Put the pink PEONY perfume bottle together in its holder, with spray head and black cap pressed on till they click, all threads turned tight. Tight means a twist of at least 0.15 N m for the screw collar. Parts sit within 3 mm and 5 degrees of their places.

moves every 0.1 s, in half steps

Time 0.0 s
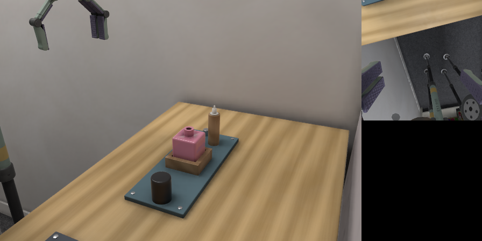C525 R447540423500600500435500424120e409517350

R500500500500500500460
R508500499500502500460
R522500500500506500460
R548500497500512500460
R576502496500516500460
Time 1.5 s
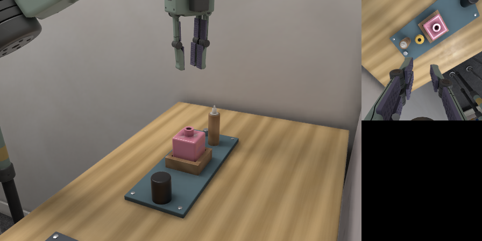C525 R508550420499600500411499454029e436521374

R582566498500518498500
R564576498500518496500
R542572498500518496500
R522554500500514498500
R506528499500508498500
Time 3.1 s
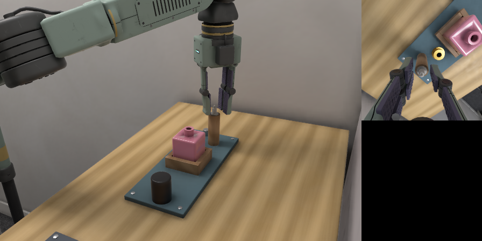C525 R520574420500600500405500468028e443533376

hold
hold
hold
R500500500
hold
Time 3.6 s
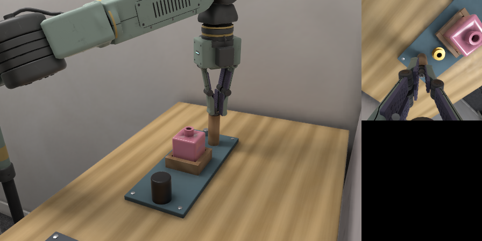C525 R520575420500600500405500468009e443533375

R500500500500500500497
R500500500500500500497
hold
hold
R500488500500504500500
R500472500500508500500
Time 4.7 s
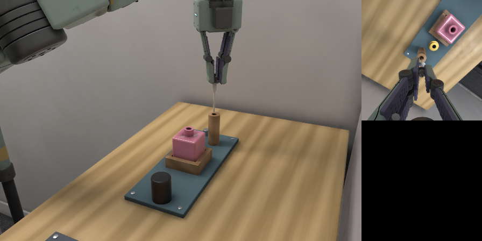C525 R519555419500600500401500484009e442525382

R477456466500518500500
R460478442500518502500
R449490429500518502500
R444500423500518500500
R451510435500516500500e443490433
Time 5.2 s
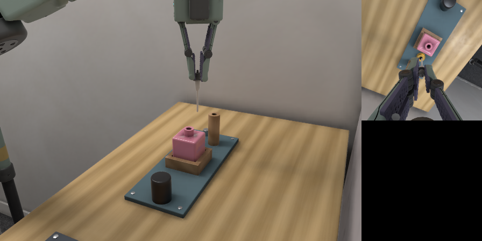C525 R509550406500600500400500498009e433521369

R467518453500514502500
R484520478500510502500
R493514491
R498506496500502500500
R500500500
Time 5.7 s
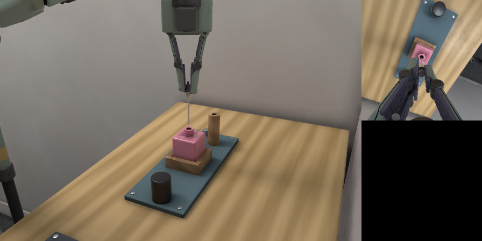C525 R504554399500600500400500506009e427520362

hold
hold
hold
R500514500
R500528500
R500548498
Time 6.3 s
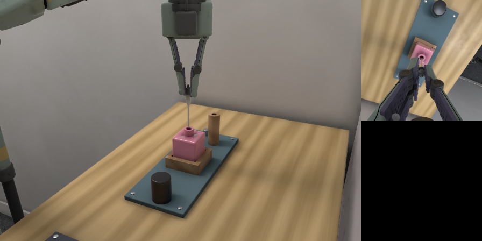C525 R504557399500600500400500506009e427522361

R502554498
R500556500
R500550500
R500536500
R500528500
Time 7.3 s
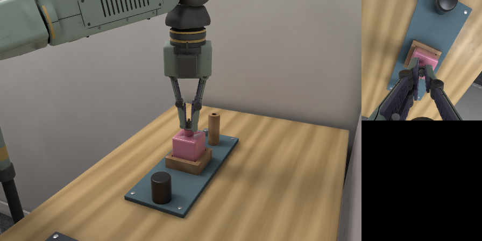C525 R505573399500600500400500506009e427529356

hold
R500500500
hold
R500500500500500500513
hold
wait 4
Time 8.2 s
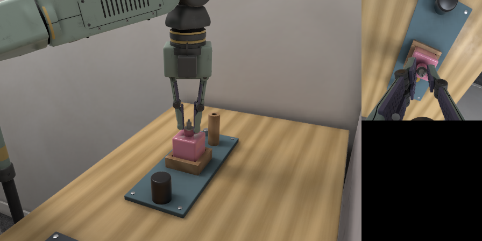C525 R505573399500600500400500506019e427529356

hold
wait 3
R500488500500504500519
R500476502500510500500
R503468512500516500500
R509472525500520500500
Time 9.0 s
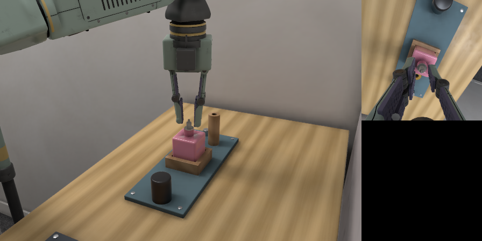C525 R505569400500600500401500512023e427527358

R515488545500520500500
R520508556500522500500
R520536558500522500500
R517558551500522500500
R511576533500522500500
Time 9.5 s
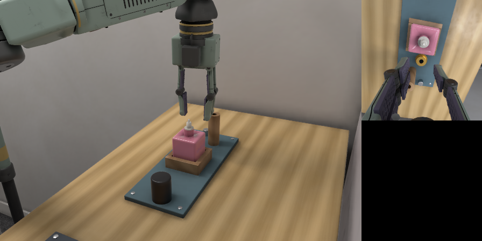C525 R509574413500600500405500531041e434527365

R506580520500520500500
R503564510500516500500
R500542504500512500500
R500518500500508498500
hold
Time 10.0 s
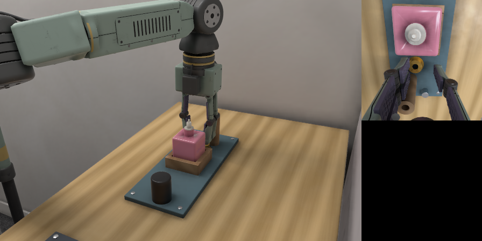C525 R510588415500600500410500543041e436532364

hold
hold
R506496497500506500500
R512492495500512500500
R520492494500514500500
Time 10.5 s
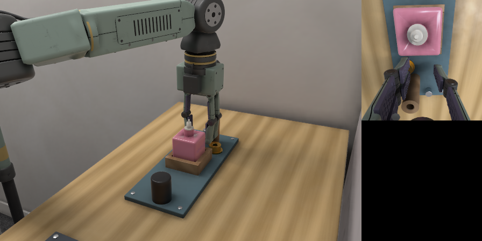C525 R511587415500600500412500548041e436532365

R527494491500512500500
R533500493500510500500
R532504497500506500500
R524508498
R516508498
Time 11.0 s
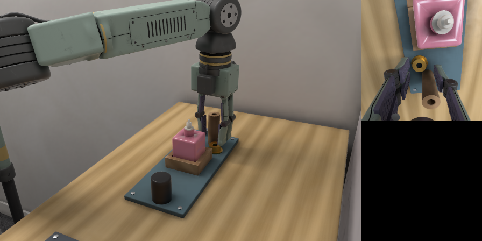C525 R518587413500600500415500553041e440533369

hold
hold
hold
R500510500
R500522500
R500528500
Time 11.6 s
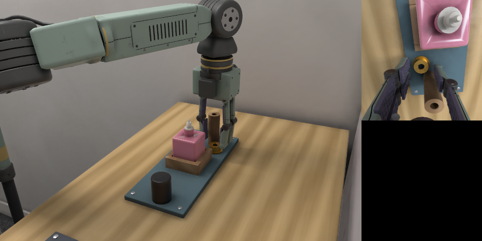C525 R519590413500600500415500553041e440535369

R500524500500500500477
R500516498
hold
hold
hold
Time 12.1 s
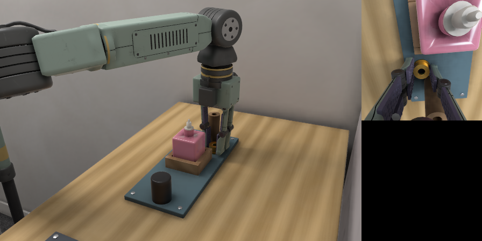C525 R519593413500600500415500553026e440536369

R500486500500482500500
R500466500500460500500
R500434500500434500490
R500408502500414500500
R500390500500404500500
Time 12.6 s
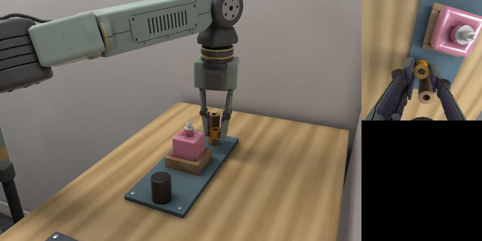C525 R519581413500600500401500514025e440533370

R498384500500402502500
R493386495500402502500
R485400487500404500500
R469424471498404500500
R454450460498404500500
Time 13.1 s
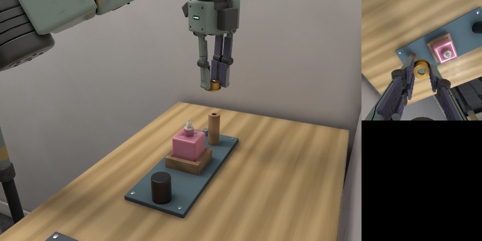C525 R516555410500600500424500435025e439525375

R447484453500402500500
R447512455500402502500
R462546466500404502500
R478566482500406502500
R491564493500422502500
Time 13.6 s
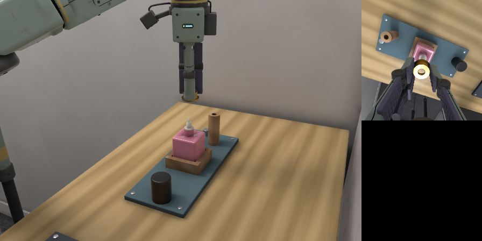C525 R505559401500600500499500400025e431531360

R496548498500442500500
R500524500500470500500
R500508500500488500500
hold
R500500500
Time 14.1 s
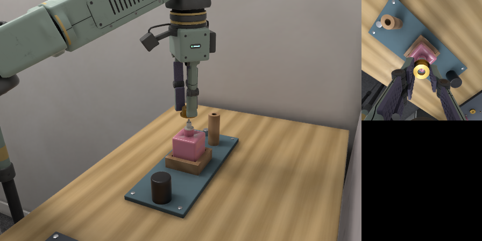C525 R505566401500600500526500403025e431535358

R500502500
R500510500
R500520500
R500526500
R500526500
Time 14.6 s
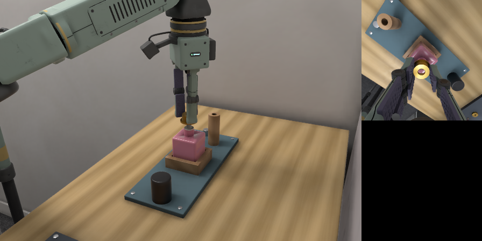C525 R505570401500600500526500403025e431537357

R500522500
R500518500
R500514500
R500512500
R500510500
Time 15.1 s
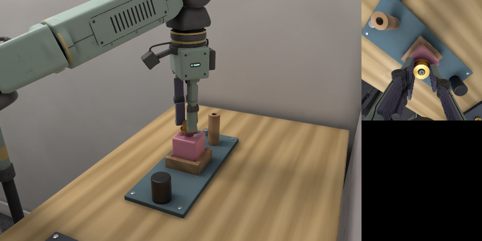C525 R505574401500600500526500403025e431539355

R500508500
hold
hold
R500502500500532500500
R500502500500568500500
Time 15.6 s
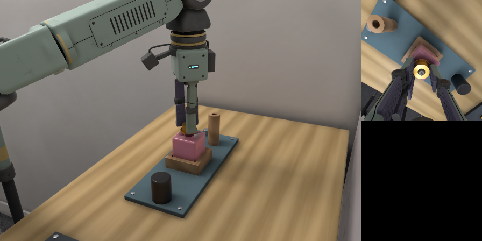C525 R505574401500600500512500401025e431539355

R500502500500598500500
R500502500500610500500e490472503
R500502500500618500500
R500502500500620500500
R500502500500620500500
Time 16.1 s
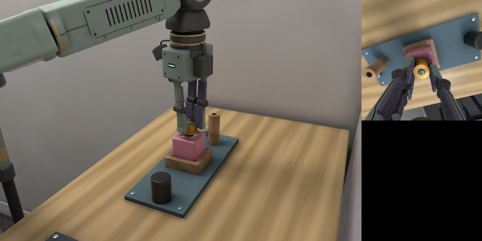C525 R505575401500600500424500435025e429533356

R500502500500616500500
R500502500500618500500
R500502500500616500500
R502502500500620500500e498490504
R502502500500618500500e502500502
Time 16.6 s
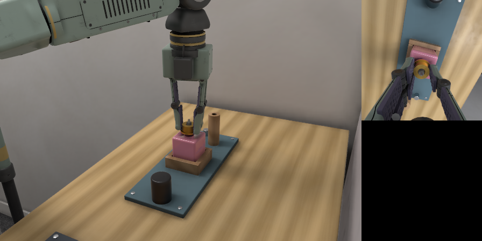C525 R505575401500600500405500532025e427528357

R502502500500620500500
R500502502500620500500e500502500
R500502500500618500500
R502502500500618500500e502508498
R502502500500618500500e502506498
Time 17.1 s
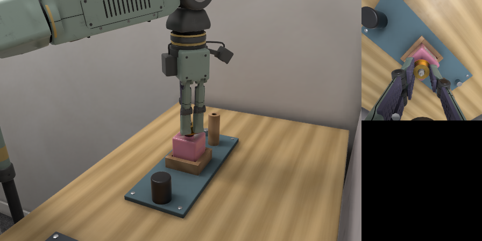C525 R505575401500600500481500598025e427528357

R502502500500620500500
R502502500500618500500e500502498
R500502500500620498500
R500502500500616498500e498498498
R500502500500620500500e502506498
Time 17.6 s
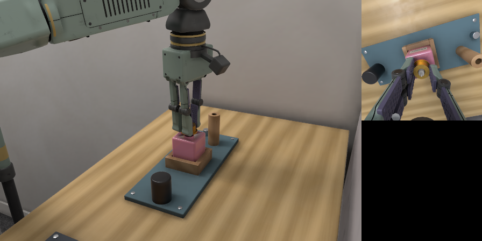C525 R505575401500600500575500566025e427527357

R502502500500618500500
R500502500500618500500e502508498
R500502500500618500500
R500502500500616500500e496494500
R500502500500602500500
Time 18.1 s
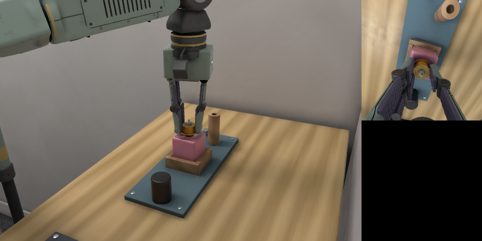C525 R505575401500600500598500480025e427527357

R500502500500582500500
R500502500500552500500
R500502500500530500510
R500502500500514500500
hold
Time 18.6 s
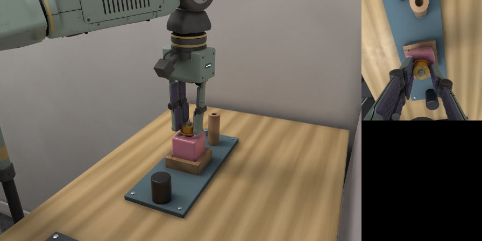C525 R505575401500600500579500439033e426525358

hold
hold
hold
R500498500500458500500
R500498500500414500500
R500498500500390500500
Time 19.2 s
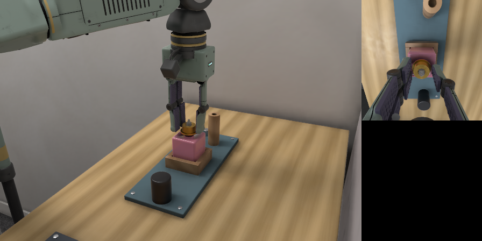C525 R505575401500600500593500464035e426526358

R500500500500384500500
R500500500500384500500
R500500502500382500500
R500500502500382500500
R500500500500382500500
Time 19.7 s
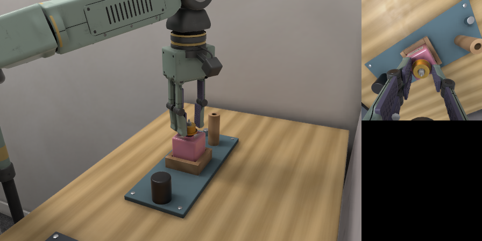C525 R505575401500600500579500561035e429532356

R500500500500382500500e510530495
R500500500500384500500
R500502500500380500500
R500500500500382500500
R500500500500382500500e498496500
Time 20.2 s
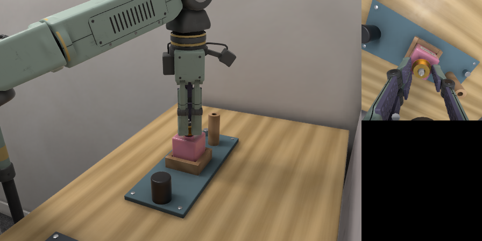C525 R505575401500600500486500599035e431539355

R500500500500382500500
R498500500500380500500
R498500500500384500500e498494500
R500500500500382500500
R500498500500380500500
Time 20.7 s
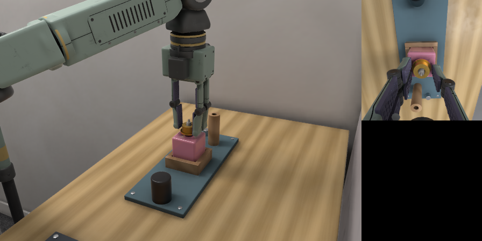C525 R505575401500600500412500548035e430537355

R500502500500382500500e502506500
R500502498500384500500e494486501
R500500498500384500500
R500498500500380500500
R500500500500382500500e502504500
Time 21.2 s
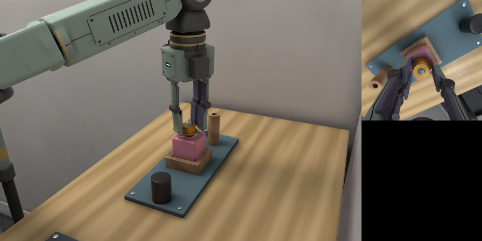C525 R505575401500600500420500440035e430538355

R500500500500382500500e496492500
R500500500500394500500
R500500500500408500483
R500500500500438500500
R500500500500468500500
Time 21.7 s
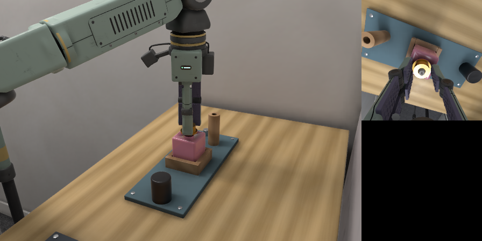C525 R505575401500600500492500400029e431539355

R500500500500488500500
hold
hold
R500502500500542500500
R500502500500584500490
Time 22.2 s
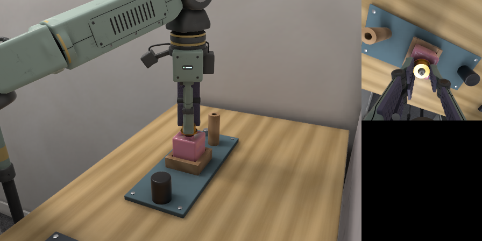C525 R505575401500600500488500401025e431539355

R500504500500610500500
R500504500500616500500
R500504500500618500500
R500504500500618500500
R500504500500620500500
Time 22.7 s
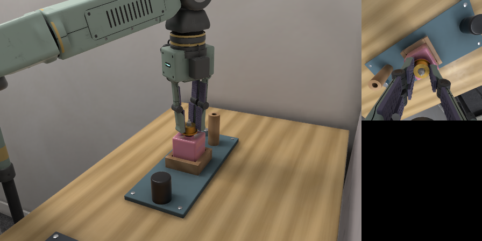C525 R504575401500600500415500448025e429534356

R500504500500618500500
R500504500500618500500
R500504500500620500500
R500504500500620500500e496490502
R500504500500616500500
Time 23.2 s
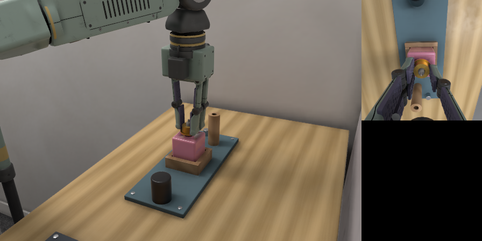C525 R505575401500600500418500557025e427528357

R500504500500616500500e500494502
R500504500500620500500e502504498
R500504500500618500500
R500504500500618500500e504508498
R500504500500618500500
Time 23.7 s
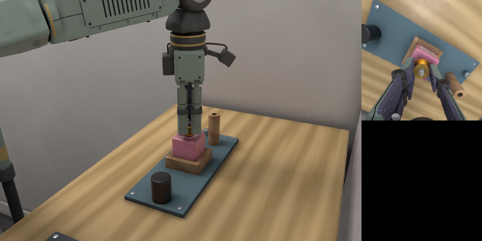C525 R505575401500600500506500600025e427528357

R500504500500620500500e500500500
R500504500500618500500e502506500
R500504500500616500500
R500504500502618500500e502502500
R500504500500618500500e502504498
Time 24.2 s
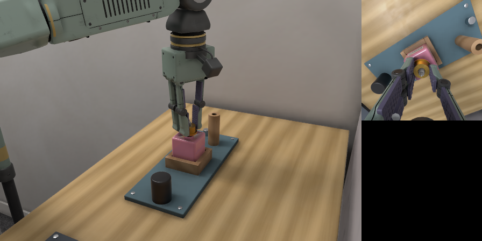C525 R505575401500600500589500545025e427527357

R500504500500620500500e502504498
R500504502500616500500e502508498
R500504502500604500500
R500504500500590500500
R500502500500560500500
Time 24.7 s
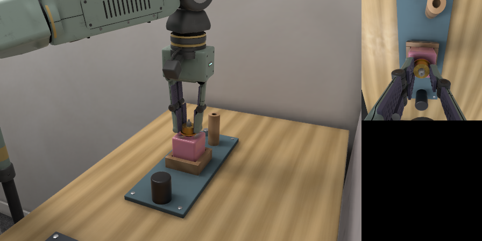C525 R505575401500600500588500453025e427527357

R500502500500536500510
R500502500500514500500
hold
hold
hold
hold
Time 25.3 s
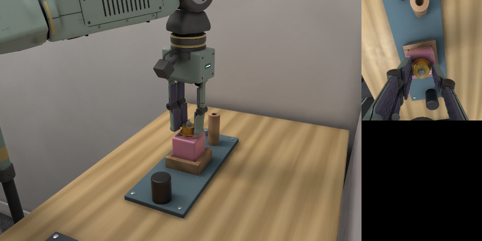C525 R505575401500600500580500440035e426526358

R500500500500456500500
R500500500500410500500
R502500502500384500500e511534491
R502500502500382500500
R500500500500382500500
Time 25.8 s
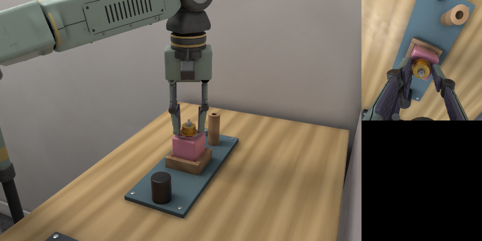C525 R505575401500600500600500506035e428531356

R500500500500380500500
R500500500500380500500
R500500500500382500500
R500500500500382500500
R500500500500382500500
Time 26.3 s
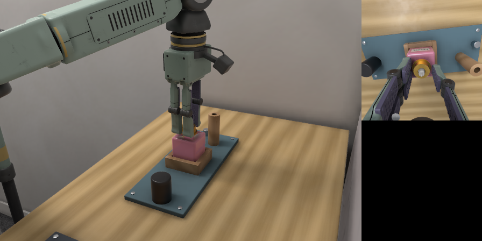C525 R505575401500600500546500589035e430537355

R500500502500380500500e504508500
R500500500500384500500e500498500
R498500500500382500500
R498502500500380500500e500506498
R500502500500382500500e496492500
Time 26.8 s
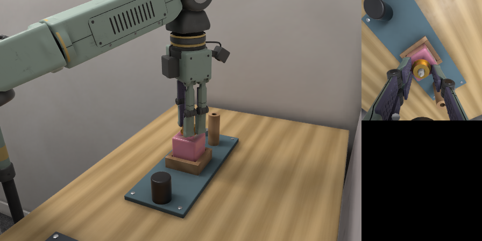C525 R505575401500600500445500584035e431538355

R500500500500384500500
R500498500500382500500
R500500500500382500500e500500500
R500500498500382500500e498494500
R498498498500384500500
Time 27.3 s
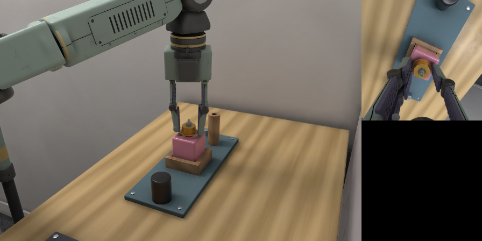C525 R505575401500600500400500505035e430537355

R500500500500382500500
R500502500500380500500e498494500
R500500500500382500500
R500498498500382500500
R500502500500390500500e504510500
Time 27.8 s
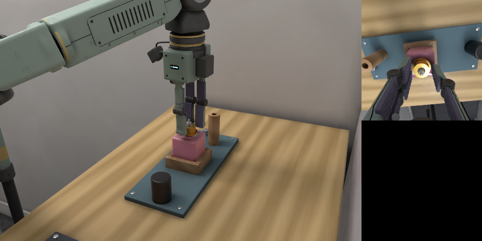C525 R504575401500600500453500412035e431539355

R502502500500404500483e496486502
R500498500500436500500
R500498500500468500500
R500502500500488500500
hold
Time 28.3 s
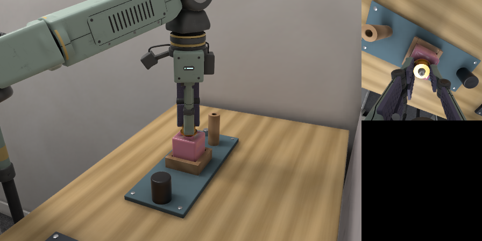C525 R504575401500600500501500400026e430537355

hold
R500502500500538500500
R500504500500576500490
R500504500500602500500
R500504500500614500500
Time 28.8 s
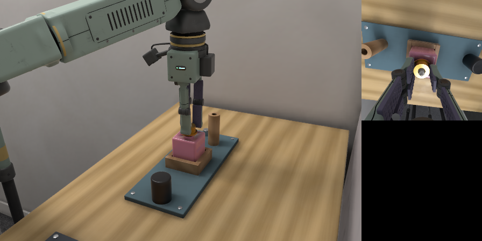C525 R504575401500600500460500408025e429535355

R500504500500620500500e488472503
R500504500500620500500
R500504500500618500500
R500504500500618500500
R500504500500620500500e496494500
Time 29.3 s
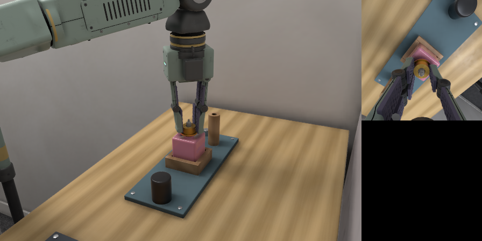C525 R504575401500600500401500489025e427528357

R500504500500618500500
R500504500500620500500e502506498
R500504500500620500500e502506498
R500504502500622500500
R500504502500620500500e502502500
